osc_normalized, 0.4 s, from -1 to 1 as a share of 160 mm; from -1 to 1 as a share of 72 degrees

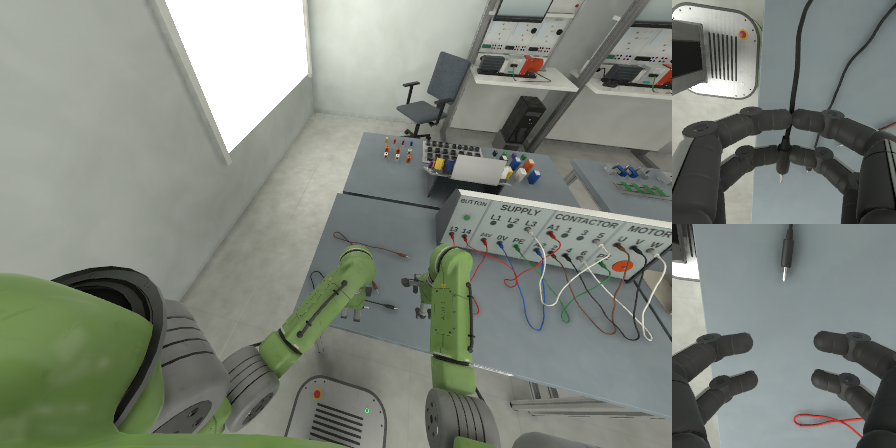R 439 -183 941, -1 -1 -100, 99 14 -1, 46, tips 19 -31 131, 18 31 131, -18 31 131, -18 -31 131. L 363 36 964, 0 0 -100, 99 11 0, 0, tips 18 12 130, 18 -2 129, -18 -10 132, -18 12 132. Base. Head 14 50. Camera 105 19 1669, 62 16 -77, 25 -97 0

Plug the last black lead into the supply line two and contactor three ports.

[0.013, 0.137, -0.029, 0.000, 0.000, 0.000, 0.27, 0.000, 0.000, 0.000, 0.000, 0.000, 0.000, 0.000, 0.000, 0.000, 0.000, 0.000, 0.000, 0.004, -0.001, -0.002, 0.000, 0.000, 0.000, 1.00, 0.000, 0.000, 0.000, 0.000, 0.000, 0.000, 0.000, 0.000, 0.000, 0.000, 0.000, 0.000, 0.000, 0.000, 0.000, 0.000, 0.000]
